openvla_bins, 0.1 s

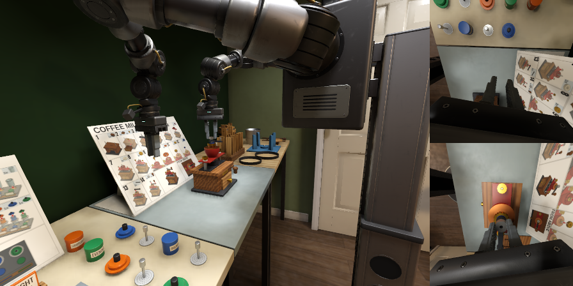R -15 -31 869, 4 98 19, -98 1 19, 23. L -204 33 652, 5 98 20, -80 -8 59, 21. Base. Camera 1227, -4 -98 -19

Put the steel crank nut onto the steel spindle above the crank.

128 128 128 128 128 128 30 128 128 128 128 128 128 49 128 128 128
